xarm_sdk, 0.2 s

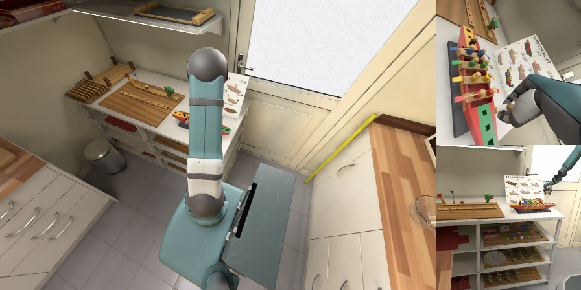R 273 -517 979, -15 -10 -98, 58 -82 -1, 7, tips 15 31 124, 15 60 126, 6 45 63. Base. Head -65 55. Camera -30 108 1670, 24 -52 -82, -91 -42 0
arm.set_servo_cartesian([273.2, -517.1, 979.3, -179.7, 10.1, 35.2])
arm.set_gripper_position(59)
arm.move_thumb(14.8, 30.9, 124.0)
arm.move_index(15.5, 60.0, 125.8)
arm.move_middle(6.5, 45.0, 62.7)
base.move(0.0, 0.0, 0.0)
head.move(-65.0, 55.1)

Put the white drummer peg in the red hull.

arm.set_servo_cartesian([272.9, -521.6, 953.2, -179.1, 10.5, 35.8])
arm.set_gripper_position(0)
arm.move_thumb(15.3, 38.2, 122.0)
arm.move_index(16.4, 51.7, 123.4)
arm.move_middle(6.4, 45.0, 62.6)
base.move(-0.1, 0.0, 0.0)
